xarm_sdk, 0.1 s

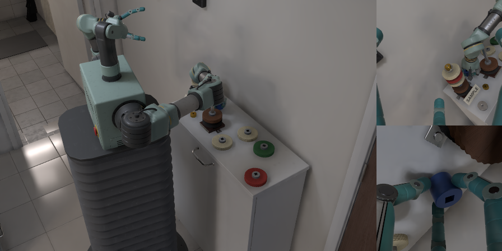R 537 219 39, 41 10 -91, 88 22 42, 35, tips 0 -21 147, 25 13 148, -25 12 148. L 240 382 421, 88 -47 -7, -47 -88 1, 142, tips 0 82 147, 71 -41 147, -71 -41 147. Base. Camera -183 -1300 1307, 27 72 -64, 93 -37 -2
right.set_servo_cartesian([536.5, 218.9, 39.1, 155.0, 0.1, 103.9])
right.set_gripper_position(208)
right.move_thumb(0.0, -20.9, 146.7)
right.move_index(24.9, 12.7, 148.1)
right.move_middle(-24.6, 11.9, 147.8)
left.set_servo_cartesian([239.8, 381.9, 421.0, 173.7, -85.9, -21.6])
left.set_gripper_position(850)
left.move_thumb(0.0, 82.0, 146.6)
left.move_index(71.1, -41.0, 146.5)
left.move_middle(-71.1, -41.0, 146.5)
base.move(0.0, 0.0, 0.0)

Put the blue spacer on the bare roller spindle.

right.set_servo_cartesian([531.8, 208.1, 101.4, 155.0, 0.1, 100.9])
right.set_gripper_position(119)
right.move_thumb(0.0, -21.4, 146.8)
right.move_index(5.2, 10.5, 141.2)
right.move_middle(-4.8, 9.9, 140.9)
left.set_servo_cartesian([239.5, 381.7, 421.2, 175.4, -86.0, -23.2])
